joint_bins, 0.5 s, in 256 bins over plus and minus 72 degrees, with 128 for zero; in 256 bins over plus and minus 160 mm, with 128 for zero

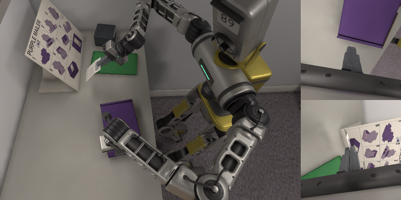R joints 98 65 -100 132 41 -76 -6, 482 -249 180, 76 -11 -64, 63 -10 77, 0. L joints 97 38 -95 93 100 -83 -36, 479 141 140, 0 -14 -99, -100 0 0, 0. Torso joints 366. Base. Camera 495 419 892, -21 -50 -84, -96 27 8

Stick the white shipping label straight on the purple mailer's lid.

125 86 131 124 129 105 150 0 128 128 128 128 128 128 128 0 127 128 128 128
